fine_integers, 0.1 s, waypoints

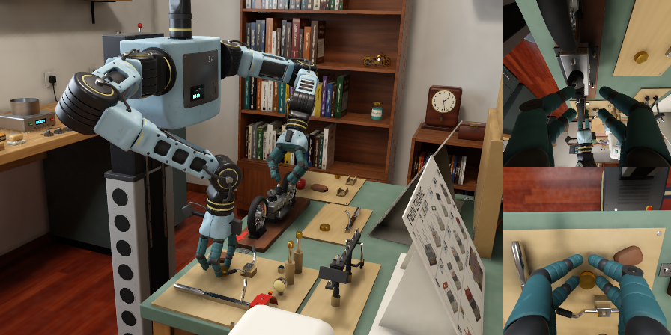R 327 -341 826, -8 0 -100, 0 100 0, 6, tips 19 -13 129, 19 9 128, -19 20 131, -19 -20 131. L 357 13 936, -2 -52 -85, 100 -3 0, 32, tips 19 24 131, 19 -24 131, -19 -24 131, -19 24 131. Base. Camera 803 -1242 1370, -38 88 -29, 91 40 2
32725,-34139,82638,-48,-30618,-17,551,1860,-1285,12938,1857,886,12845,-1857,1950,13118,-1857,-1963,13122,35663,1280,93612,19465,18847,-5463,3219,1858,2438,13134,1857,-2401,13066,-1857,-2389,13082,-1857,2384,13116,0,0,0

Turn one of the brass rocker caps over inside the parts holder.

32342,-33250,85280,-37,-30541,-112,513,1860,-1267,12939,1857,828,12823,-1857,915,12822,-1857,-983,12831,40767,-278,93352,21318,19002,-4170,3311,1858,2434,13138,1857,-2443,13061,-1857,-2436,13090,-1857,2422,13126,15,-7,-2
